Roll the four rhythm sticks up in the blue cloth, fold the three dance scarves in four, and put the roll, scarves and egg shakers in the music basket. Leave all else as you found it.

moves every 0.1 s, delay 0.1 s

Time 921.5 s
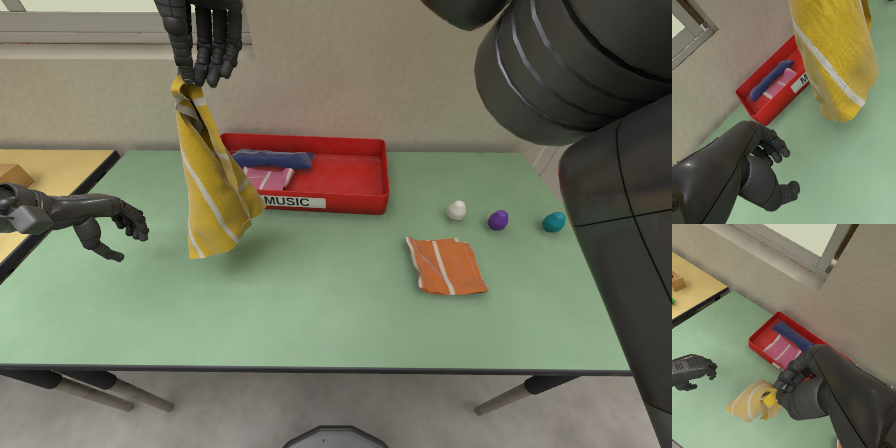C547 R456533341476594476487521597000t514545622i522556626m504552625r487549622l473551609e537512294 L406602330506600497465500406034t515478624i521429625m504429625r487428622l472426609e365553237 E500540

R500515499 L503505509501513502500
R501516499502500500500 L504505509501513502500l500501500
R501517499 L504505507501512501500
R502516499502500499500 L504504506502510501500
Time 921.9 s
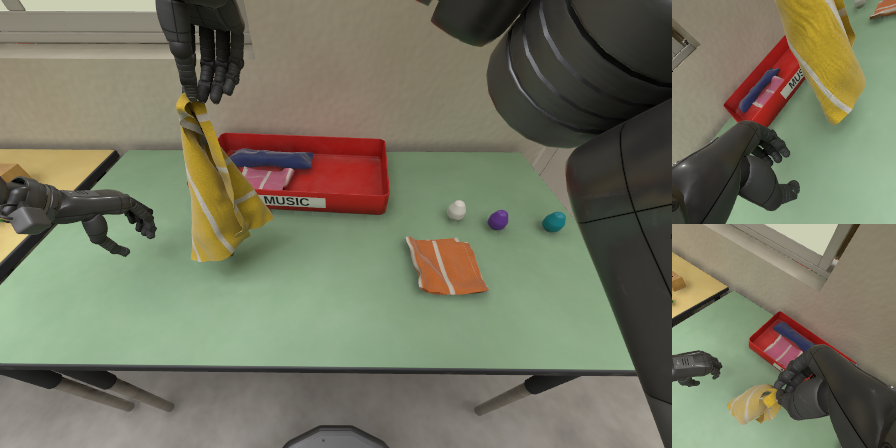C547 R455539341475594478487519597000t514545622i522556626m504552625r487549622l473551609e540513296 L406604334504600497449500414034t515477624i521429625m504429625r487428622l472426609e365551242 E500540

R504515498502500499500 L504504504502508501500
R508514497503501498500 L505504503501506501500
R511515495502501497500 L505504502501505500500
R514515494502501497500e515497501 L506504502501505500500r500501500
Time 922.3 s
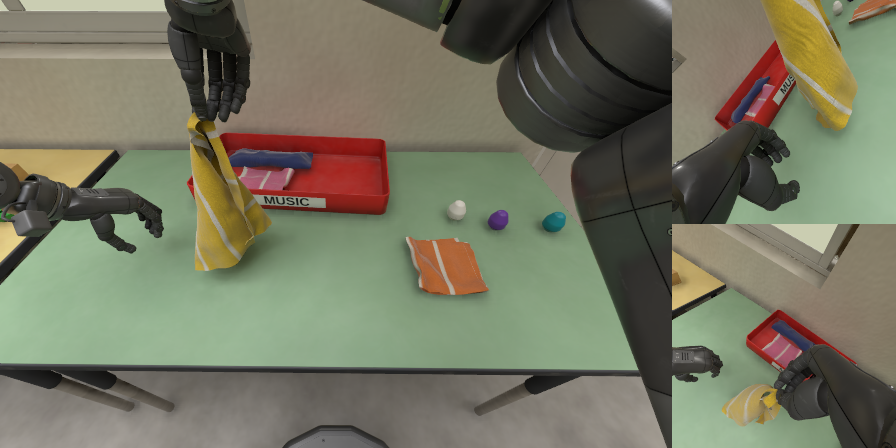C547 R457545340477595481487516598000t514545622i522556626m504552625r487549622l473551609e544515298 L407606336502600499439501420034t515477624i521429625m504429625r487428622l472426609e366550245 E500540

R516515494502500497500 L506504501501505501500i500501500m500501500
R517513494503500498500 L507504501501505501500
R517514494502500497500 L507504501501505500500
R517514494502501497500 L507503502501505500500
